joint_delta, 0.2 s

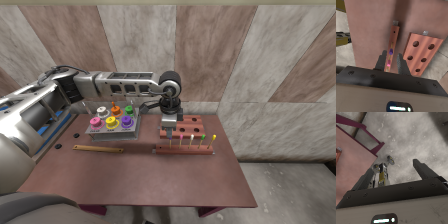R joints 106 101 -94 129 -85 101 -131, 270 -400 1052, 0 0 -100, -34 -94 0, 110. L joints 82 34 -87 111 -97 91 0, 391 96 976, 0 0 -100, 97 22 0, 29. Torso joints 463. Base. Camera 120 23 1342, 70 21 -68, 28 -96 0

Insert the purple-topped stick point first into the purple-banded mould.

R500500499500499499500500 L508493489497504490506500 B500500500
